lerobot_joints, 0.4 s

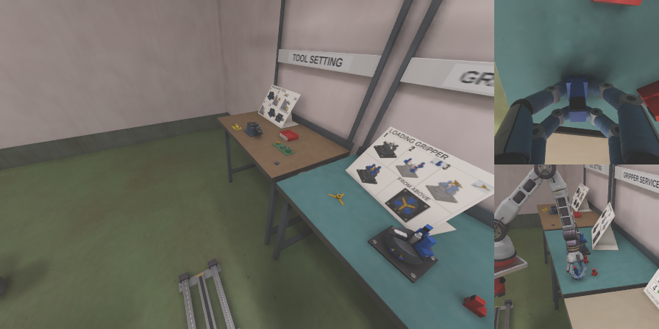R joints 39 37 131 -75 16 47, 550 -330 21, -7 -30 -95, 98 -21 0, 21, tips 18 -17 146, 18 19 146, -18 7 142, -18 -7 142. Torso joints 474. Base. Camera 250 241 609, 65 47 -60, 59 -81 0
{"j1.pos": 38.8, "j2.pos": 36.9, "j3.pos": 130.7, "j4.pos": -75.1, "j5.pos": 16.4, "j6.pos": 46.8, "grip.pos": 16, "thumb_x.pos": 18.2, "thumb_y.pos": -17.1, "thumb_z.pos": 145.9, "index_x.pos": 18.4, "index_y.pos": 19.4, "index_z.pos": 146.0, "middle_x.pos": -18.4, "middle_y.pos": 6.7, "middle_z.pos": 141.6, "ring_x.pos": -18.4, "ring_y.pos": -6.8, "ring_z.pos": 141.6, "t1.pos": 473.9, "forward.pos": 0.0, "left.pos": 0.0, "turn_left.pos": 0.0}

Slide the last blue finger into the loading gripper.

{"j1.pos": 38.1, "j2.pos": 33.7, "j3.pos": 130.8, "j4.pos": -63.4, "j5.pos": 17.8, "j6.pos": 37.4, "grip.pos": 5, "thumb_x.pos": 18.2, "thumb_y.pos": -9.9, "thumb_z.pos": 143.7, "index_x.pos": 18.4, "index_y.pos": 6.8, "index_z.pos": 142.0, "middle_x.pos": -18.4, "middle_y.pos": 8.8, "middle_z.pos": 143.1, "ring_x.pos": -18.4, "ring_y.pos": -8.8, "ring_z.pos": 143.1, "t1.pos": 474.0, "forward.pos": -0.1, "left.pos": -0.2, "turn_left.pos": 0.0}
